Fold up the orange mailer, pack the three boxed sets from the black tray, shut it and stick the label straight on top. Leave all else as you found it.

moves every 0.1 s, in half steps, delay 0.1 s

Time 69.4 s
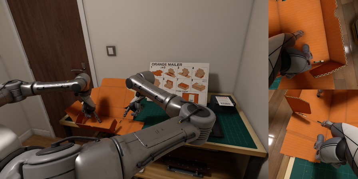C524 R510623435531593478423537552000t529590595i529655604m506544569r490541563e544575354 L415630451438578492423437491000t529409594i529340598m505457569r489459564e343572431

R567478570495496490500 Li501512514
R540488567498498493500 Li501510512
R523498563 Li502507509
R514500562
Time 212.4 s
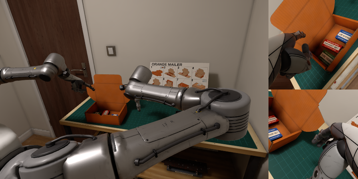C524 R500602436499600510487490599094t510496633i525605635m507606635r489606632e555555332 L415594451493599492444490418000t529409591i529345604m506457570r489459563e313551423

L458484511526494479500
L473490505517498487500
hold
hold
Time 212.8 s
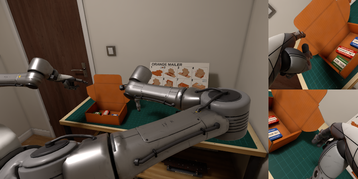C524 R500602436499600510487490599094t510496633i525605635m507606635r489606632e555555332 L409591454505600508446510416000t529409591i529345604m506457570r489459563e304553418

hold
hold
hold
L498508493488500509500
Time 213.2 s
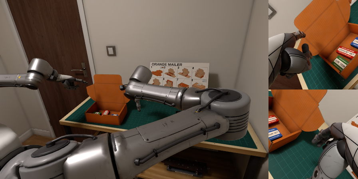C524 R500602436499600510487490599094t510496633i525605635m507606635r489606632e555555332 L409592454505600508446509416000t529409591i529345604m506457570r489459563e304553418

L500518487475502517500
L505520487469504521500
L504520489469504521500
L506520489469504521500
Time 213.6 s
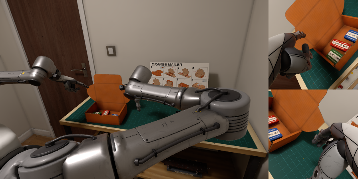C524 R500602436499600510487490599094t510496633i525605635m507606635r489606632e555555332 L409596451493599491445488417000t529409591i529345604m506457570r489459563e311551421

L505518491470504519500
L506520494472502520500
L508520494472502520500
L511522498469504521500
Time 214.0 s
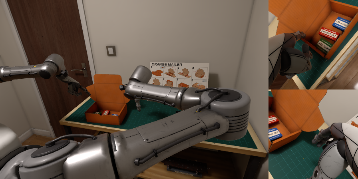C524 R500602436499600510487490599094t510496633i525605635m507606635r489606632e555555332 L410600449478593470447463424000t529409591i529345604m506457570r489459563e321550426

L514520503469504521500
L519520507471502522500
L521520512473500522500
L524524515474500521500
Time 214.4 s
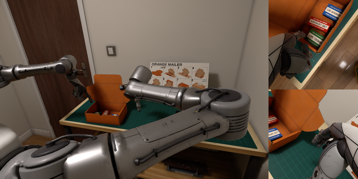C524 R500602436499600510487490599094t510496633i525605635m507606635r489606632e555555332 L413604449464579450454438436000t529409591i529345604m506457570r489459563e336551430

L524532515474500519500
L516548508483500511500
L508558503e528528504
L498550499502500501500e510522501
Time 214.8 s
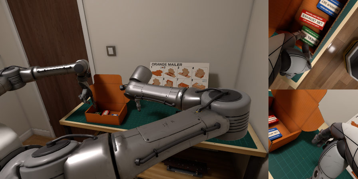C524 R501603436499600510487490599094t510496633i525605635m507606635r489606632e555555332 L417613452456565439461424447000t529409591i529345604m506457570r489459563e348557432

L496534499
L498524499
L499518497
L499510497
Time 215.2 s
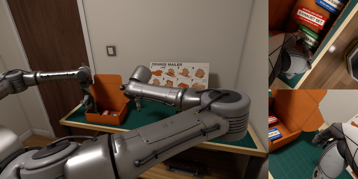C524 R500602436499600510487490599094t510496633i525605635m507606635r489606632e555555332 L417620452456566439461425446000t529409591i529345605m506457570r489459563e348559432

hold
L496506499i502499499
Li502498498
L498504499i502497496
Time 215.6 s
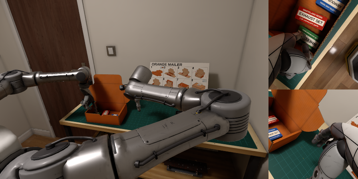C524 R500602436499600510487490599094t510496633i525605635m507606635r489606632e555555332 L417620452457568441460426445000t529409591i529346606m506457570r489459563e348560432

L502504505i502498497
L507502511i502498497
L512502515i501497496
L513504517i500495494
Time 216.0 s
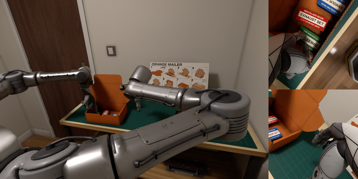C524 R500602436499600510487490599094t510496633i525605635m507606635r489606632e555555332 L418620454456567440461426445000t529409591i530347607m506457570r489459563e351560432

L513504517i499495494
L511504517i498495495
L507504511i498496496
Li498497497
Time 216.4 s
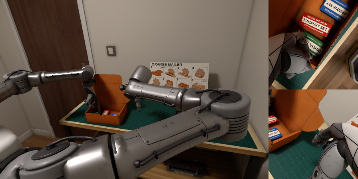C524 R500602436499600510487490599094t510496633i525605635m507606635r489606632e555555332 L422620458456567440461426446000t529409591i528343603m506457570r489459563e355561432

Li500500499
L495500496i503499499
Li505499498
Li506502502
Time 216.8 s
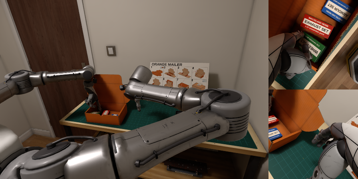C524 R500602436499600510487490599094t510496633i525605635m507606635r489606632e555555332 L422620458456567440461426446000t529409591i528342601m506457570r489459563e355561432

Li506499499
Li503498497
Rt500501500m500499500 Li500498497
R494502498500496500500t500498500i500503500m500502500r500503500 L497480497i497498497
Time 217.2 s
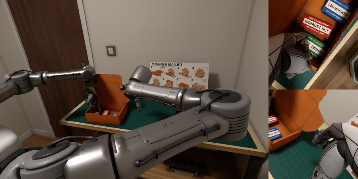C524 R500602436499600510487490599094t510496633i525605635m507606635r489606632e555555332 L422620458456567440461426446000t529409591i532344603m506457570r489459563e355560432

R491506497498488499500t499494500i500504501m500506500r500507500 L499450497i495498497
R487510495496484499500t499491498i500509498m500510498r500509498 L497426497498502499500i496498497
R485508495498482499500t499490496i500510496m499511496r500510496 L493420495501506498500i499498497
R485508495498480499500t499489494i500512493m499511494r500510495 L487438495505512493500i502498497
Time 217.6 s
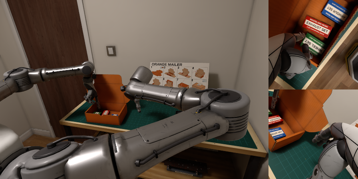C524 R499604435499600508478492597104t509489633i525612635m507613634r489614631e555555332 L422610458456567440460425446000t529409591i527345605m506457570r489459563e355554432

R486510497499480497500t499488494i500512492m500511493r500509494 L479468493507520486500i502498497
R484510499497482497500t498487495i500512492m500511493r500508494 L475492493509526480500e449500499
R484510499496482499500t499488494i500512492m500511492r500508494 L474502495510526478500i501498497e446506498
R484510499496482499500t499490492i500511491m500511491r500509493 L473506497512526479500i501498497e446510496
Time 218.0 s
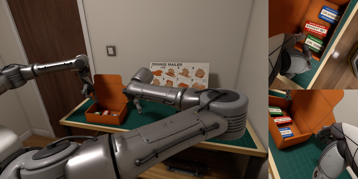C524 R496607435499600506464494593104t507474626i525627625m506627626r489625624e554555334 L418604457455575452444434450000t529409591i528346606m506457570r489459563e344552431

R485512499498482499500t499490491i500511490m500511490r500510492 L475506498512528479500
R485510499498482499500t499492492i500510490m500511490r500511490 L477506498512528479500i500498497
R485510499498482499500r500509492 L479506499512526479500
R483510500496482499500r500508493 L481508500510526478500i500498497
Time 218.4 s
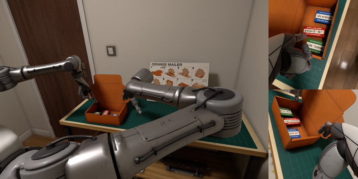C524 R493609435499600504452496587104t506462616i525640614m506641614r489637613e554556336 L414606458459585468425448458000t529409591i529347607m506457570r489459563e332555429

R483510500497482497500m500501499 L482508502510526478500
R483510500497480497500 L483510505512526479500i500498497
R485510501498480499500 L483510505512526479500
R484508503498482499500 L486508504510528478500i500498497
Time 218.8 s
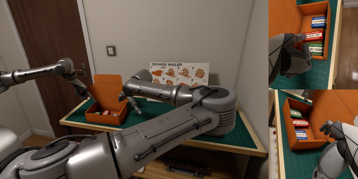C524 R490612435500600502439499580104t506461615i525642612m506643612r488643608e552556340 L411609460468593483411464470000t529409591i528347608m506457570r489459563e322560427

R484510503498482499500 L488508504511528481500
R482510502496482499500 L489508507511526481500i501498497
R482510502496482499500 L491510507510526478500
R487506502498486499500 L494506506508520484500i500498497
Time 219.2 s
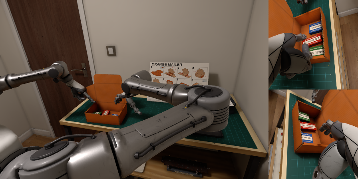C524 R487614436501600500429501571104t506461615i525642612m506643612r488643608e550558345 L409611462481598496403480487000t529409591i529348609m506457570r489459563e314565424

hold
R499500497 L499498497i500498497
hold
Li501498497
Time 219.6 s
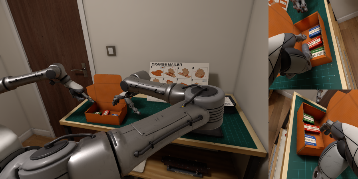C524 R485615437501600499426501567104t506461615i525642612m506643612r488643608e549558346 L409611463486599499401486493000t529409591i528349610m506457570r489459563e313566423

hold
Lt495519522i499526518m500502521r500503521
Lt485568542i496560525m500470560r499477559
R501498498 Lt484576539i497546520m500457561r498453564
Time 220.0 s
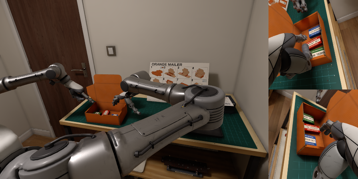C524 R485615437501600499426501567104t506461615i525642612m506643612r488643608e549558346 L408611463486599499401486493000t527417602i528363622m506460578r490463574e313566423

Lt488562522i498529506m501452542r499449544
Lt494535504i500501500m501466512r501463513
L501498498501500498500t497519500i500495500m501478503r501477502
Lt498515499i500492500m500482501r501485500
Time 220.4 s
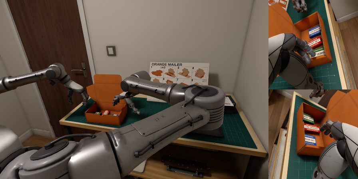C524 R485615437501600499426501567104t506461615i525642612m506643612r488643608e549558346 L409611463486599499401486493069t512490635i525402636m506409635r489411631e313566423

Lt498514499i500490500m500485500r500486500
Li500489499m500487500r500488500
Lt498513497i500490497m500488498r500487498
Lt499512495i499491496m500489496r500487496
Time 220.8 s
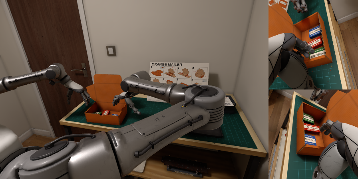C524 R485615437501600499426501567104t506461615i525642612m506643612r488643608e549558346 L409611463486599499401486493102t509507634i525388635m507389635r489392631e313566423

Lt498513494i499490495m500492495r500487494
Lt499511495i500487493m500493495r500487493
Lt498513495i500486491m500488492r500488492
Lt499512492i501486489m500486490r500488491
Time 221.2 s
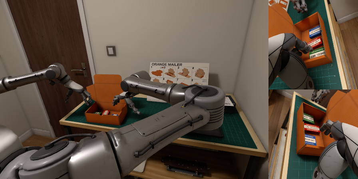C524 R485615437501600499426501567104t506461615i525642612m506643612r488643608e549558346 L409611463486599499401486493104t507521627i524380632m507378629r489376624e313566423

Lt499513490i500487489m500486489r500489491
Lt499511489i500486486m500488489r500489490
Lm500491491r500493494
Lt500504497i500493493r500493494
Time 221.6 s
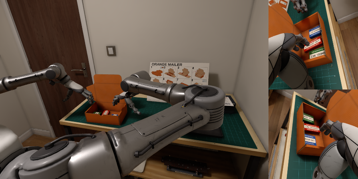C524 R485615437501600499426501567104t506461615i525642612m506643612r488643608e549558346 L409611463486599499401486493104t506537616i525363617m507361616r489362613e313566423

Li500496497
Li500498498
hold
R496504505501494498500 L501508503500506500500
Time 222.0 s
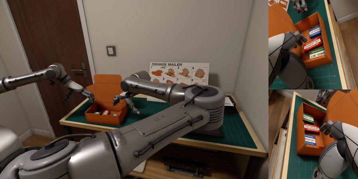C524 R485615437501600499426501567104t506461615i525642612m506643612r488643608e549558346 L409611463486599499401486493104t506539615i525358612m507358612r489357609e313566423

R487518525499480497500 L508532513499518496500
R479532543497468497500 L516556522500526494500
R473540552498462495500 L515570524500526494500e536540513
R476544545499466496500 L511570518500522494500e529538508
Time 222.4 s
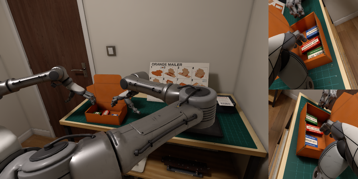C524 R483620443503600498416503554104t506461615i525642612m506643612r488643608e543563357 L411620466489599501401489507104t506539615i525358612m507358612r489356608e318572425

R487554525499478497500 L502564507
R495562509501490498500e479532524 L498554499
R500556500 L497542497
R503542499 L499530497
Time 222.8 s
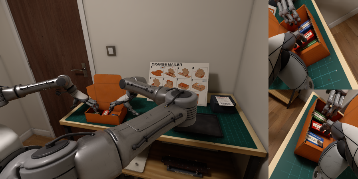C524 R480633449505600498409505541104t506461615i525642612m506643612r488643608e538569363 L412633468491600501401491514104t506539615i525358612m507358612r489356608e319579425

R503532499 L499522497
R501520498 L499516497
R499508497
hold
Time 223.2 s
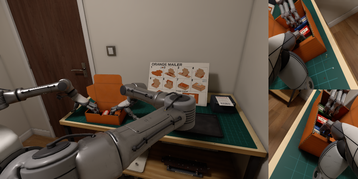C524 R481639449505600499409505541104t506461615i525642612m506643612r488643608e538572363 L412638468492600502401492514104t506539615i525358612m507357611r489356608e319581424

Rm500499501
hold
R500502500 L502502501m500500502
R503504503 L504504506
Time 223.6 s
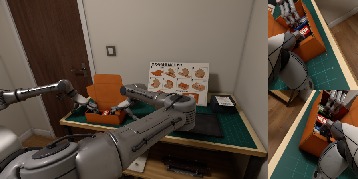C524 R481639449504600499409504541104t506461615i525642612m507643611r488643608e538573363 L412638469493600502401493514104t506539615i525358612m507357611r489356608e319581424

R505506510 L507504509
R505504515m499498502 L511504512m499502502
R505504517 L512504515m498502502
R507504517 L511504517m497503502
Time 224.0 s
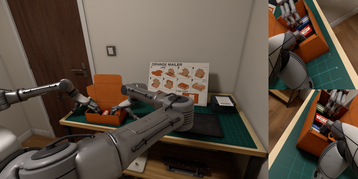C524 R481639452504600499409504541104t506461615i525642611m508644611r488643608e536574364 L414638471493600502401493514104t506539615i525358612m508356611r489356608e322582425

R507502517m498497503 L511504517m497503503
R507502517m498496503 L511504517m497504503
R505502515 L508504513
R504504508m497495503 L504502508m497504503
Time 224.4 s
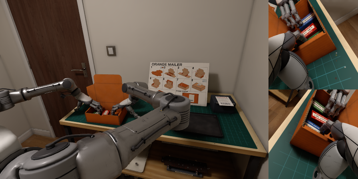C524 R482639455504600499409504541104t506461615i525643611m508644611r488643608e534574367 L416638475493600501401493514104t506539615i525357611m507357612r489356608e326582427

L502502501
Rm499499501
Rm501501500 Li500501501
Ri499499502m502502499
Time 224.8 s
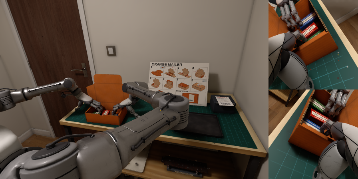C524 R483639456504600499409504541104t506461615i525643611m505641614r488643608e534574367 L416638475493600502401493514104t506539615i525357611m506357612r489356608e326582427

R498486499t500501500i499496504m502498502r500497503 L500492500
R498454499t500505503i499493507m501494506r500493506 L501464498
R494424498t501508507i500490509m500491509r500490509e497458508 L501438498
R491408497500506500500t501509509i500489510m500489510r500489510e501448503 L502424494m501500500
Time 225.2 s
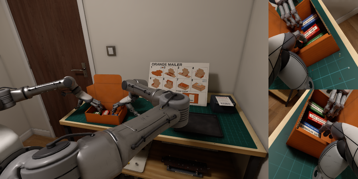C524 R482631456505600499409505542104t506465618i525637617m506636619r489637614e534570367 L416632475492600501401492514104t506539615i525358612m504359614r489356608e326578427

R486420493500514500500t501512509i500489510m500489509r500489509 L498426493500496500500m502498498e499464504
R480454491500526500500t501511506i500489509m500488509r500489509 L488438492501486498500e482470498
R475478491502534501500t501511504i500488507m500489507r500489508 L482450490501476496500e465476490
R472492490502536501500i500488507m500489507r500489507 L477470488501472496500e462484489
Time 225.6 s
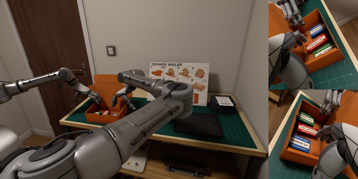C524 R479620455505600498418505557104t507478628i525623629m506622630r489624625e537561365 L415619474493600502400493504104t506539615i525358612m506357612r489356608e321571426

R472494490502536501500i500489506m500489505r500488506 L475478487501472496500
R474494491501536503500t500503501i500489505m500488503r500489504 L475482487501472496500
R474492491501536503500t501506504i500489503m500488501r500489502 L475482487502472494500
R472496488502536501500t501509505i500490501m500489500r500490500 L475484487502470494500
